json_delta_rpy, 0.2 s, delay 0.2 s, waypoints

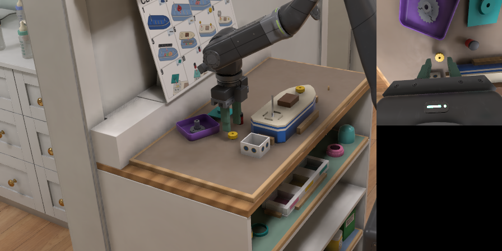R 565 -57 63, -1 0 -100, -18 -98 0, 39. Base. Camera -49 1303 857, 43 -77 -47, -89 -44 -8

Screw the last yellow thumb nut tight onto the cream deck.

{"arm": {"position": {"x": -2.3, "y": 0.9, "z": -5.3}, "rotation": {"roll": -0.3, "pitch": -0.4, "yaw": 2.0}}, "base": {"forward": 0.2, "left": -0.3, "turn_left": 0.0}}
